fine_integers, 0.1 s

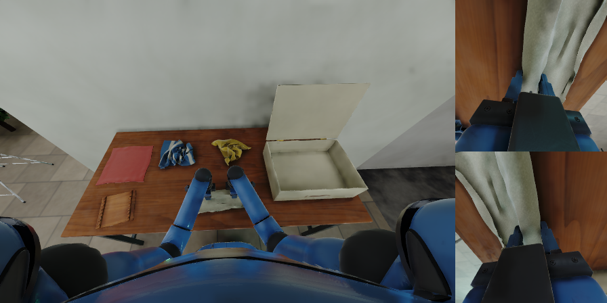R 429 -53 26, 0 0 -100, 100 1 0, 39. L 424 93 25, 0 0 -100, -100 -1 0, 36. Base. Camera 104 -3 858, 60 -2 -80, -4 -100 0
42871,-5275,2555,22095,22332,-65,3920,42415,9260,2510,-22300,22100,-31,3563,0,0,0

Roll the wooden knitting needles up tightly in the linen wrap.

42871,-5274,3070,22103,22317,-58,3750,42433,9261,3039,-22285,22119,-25,3465,-1,-6,0
